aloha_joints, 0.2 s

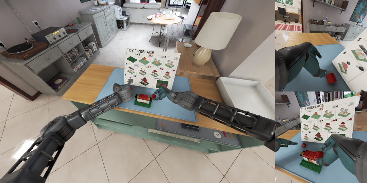R joints 98 39 -113 98 68 -21 89, 611 -21 115, -5 67 -74, 100 5 -2, 14, tips 15 26 124, 16 66 126, 6 45 63, -10 42 56. L joints 53 32 -60 93 4 -96 141, 680 232 74, 68 -8 -73, -12 -99 0, 32, tips 15 -14 124, 15 -80 125, 6 -43 74, -10 -40 66. Torso joints 339. Base. Camera 234 16 617, 61 13 -78, 21 -98 0
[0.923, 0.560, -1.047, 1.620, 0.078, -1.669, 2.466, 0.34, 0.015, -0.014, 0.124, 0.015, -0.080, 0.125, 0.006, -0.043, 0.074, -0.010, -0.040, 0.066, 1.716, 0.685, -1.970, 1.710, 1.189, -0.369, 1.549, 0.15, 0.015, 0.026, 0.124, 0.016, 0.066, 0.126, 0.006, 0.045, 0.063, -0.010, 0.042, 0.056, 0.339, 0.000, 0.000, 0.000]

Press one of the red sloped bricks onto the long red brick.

[0.921, 0.559, -1.047, 1.620, 0.077, -1.667, 2.468, 0.34, 0.015, -0.014, 0.124, 0.015, -0.080, 0.125, 0.006, -0.043, 0.074, -0.010, -0.040, 0.066, 1.615, 0.595, -1.850, 1.681, 0.911, -0.508, 1.844, 0.00, 0.019, 0.058, 0.112, 0.021, 0.033, 0.112, 0.006, 0.045, 0.063, -0.010, 0.042, 0.056, 0.340, 0.000, 0.000, 0.000]
